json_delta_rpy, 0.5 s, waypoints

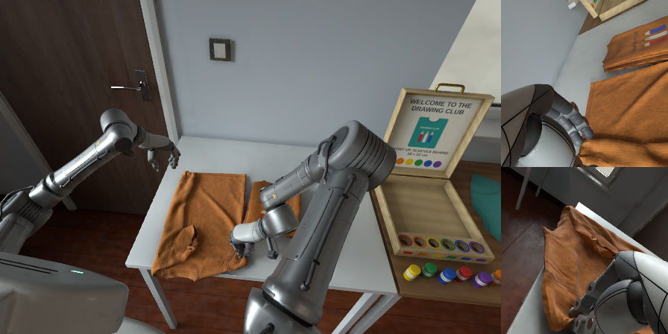R 483 -166 20, 0 0 -100, 13 99 0, 0, tips 17 42 135, 27 53 135, 5 52 135, -11 52 131. L 695 145 164, 0 0 -100, -60 80 0, 32, tips 15 -26 134, 25 -75 136, 6 -75 135, -11 -75 132. Base. Camera 25 -223 863, 71 7 -70, 13 -99 4

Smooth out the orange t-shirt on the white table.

{"right": {"position": {"x": 0.2, "y": 1.3, "z": 8.8}, "rotation": {"roll": 1.9, "pitch": -0.1, "yaw": -0.5}, "thumb": {"thumb_x": 3.8, "thumb_y": 33.2, "thumb_z": -15.8}, "index": {"index_x": -6.8, "index_y": -17.6, "index_z": -7.8}, "middle": {"middle_x": 0.2, "middle_y": -9.1, "middle_z": -4.8}, "ring": {"ring_x": 0.0, "ring_y": -0.1, "ring_z": 0.0}}, "left": {"position": {"x": 0.1, "y": 0.0, "z": -0.1}, "thumb": {"thumb_x": 0.1, "thumb_y": 0.5, "thumb_z": -0.2}, "index": {"index_x": 0.0, "index_y": 0.1, "index_z": 0.0}, "middle": {"middle_x": 0.0, "middle_y": 0.1, "middle_z": 0.0}, "ring": {"ring_x": 0.0, "ring_y": 0.7, "ring_z": 0.0}}, "base": {"forward": -0.2, "left": 0.1, "turn_left": 0.0}}
